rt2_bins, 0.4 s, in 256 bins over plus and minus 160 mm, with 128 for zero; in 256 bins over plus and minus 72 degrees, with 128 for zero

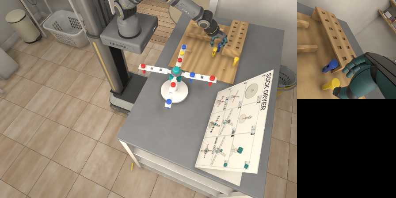R 588 56 949, 0 -1 -100, 88 47 0, 34, tips 13 15 105, 18 63 105, 3 62 106. Base. Camera 595 -787 1717, -26 43 -87, 91 40 -7

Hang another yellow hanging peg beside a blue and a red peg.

0 128 127 119 128 128 128 150 128 129 128 128 127 128 128 126 128 128 128 128
